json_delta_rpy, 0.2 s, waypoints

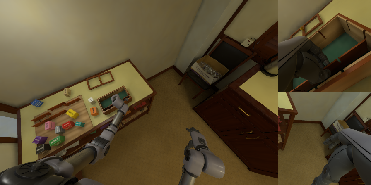R 350 -270 1103, 0 0 -100, 100 0 0, 96, tips 15 -12 123, 26 105 124, 5 106 125, -16 106 122, -40 102 103. L 503 340 904, 0 -1 -100, -65 -76 0, 9, tips 15 -35 124, 22 -59 125, 5 -58 125, -11 -40 65, -27 -38 59. Base. Camera 221 22 1783, 44 16 -88, 34 -94 0

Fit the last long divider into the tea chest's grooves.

{"right": {"rotation": {"roll": -0.1, "pitch": 0.0, "yaw": -0.1}, "thumb": {"thumb_x": 0.0, "thumb_y": 0.1, "thumb_z": 0.0}}, "left": {"position": {"x": -2.3, "y": 2.4, "z": 22.1}, "rotation": {"roll": 0.0, "pitch": 0.0, "yaw": -1.8}, "grip": 0.10, "thumb": {"thumb_x": 0.0, "thumb_y": 2.0, "thumb_z": 0.5}, "index": {"index_x": -0.1, "index_y": -1.0, "index_z": 0.0}, "middle": {"middle_x": 0.0, "middle_y": -0.9, "middle_z": 0.0}, "ring": {"ring_x": -0.2, "ring_y": 0.4, "ring_z": 0.6}, "little": {"little_x": -0.2, "little_y": 0.0, "little_z": -0.3}}}
